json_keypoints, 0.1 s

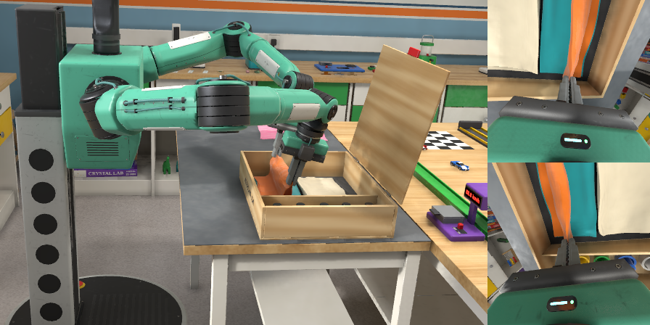R 537 -279 94, -24 9 -97, 97 -2 -24, 2. L 540 -57 92, -25 -9 -96, -97 1 25, 2. Base. Camera 198 -1671 628, 14 93 -33, 99 -13 5
{"right": {"points": [565.0, -289.9, 209.7, 525.9, -278.8, 96.3, 547.6, -279.3, 90.9]}, "left": {"points": [569.4, -47.1, 207.8, 528.8, -57.2, 94.8, 550.4, -57.5, 89.2]}, "base": [0.0, 0.0, 0.000]}

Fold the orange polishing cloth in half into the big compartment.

{"right": {"points": [577.3, -290.0, 197.3, 538.4, -279.0, 83.9, 557.8, -279.4, 78.9]}, "left": {"points": [581.9, -47.6, 194.8, 542.0, -57.5, 81.6, 561.3, -57.7, 76.6]}, "base": [0.0, 0.2, 0.000]}
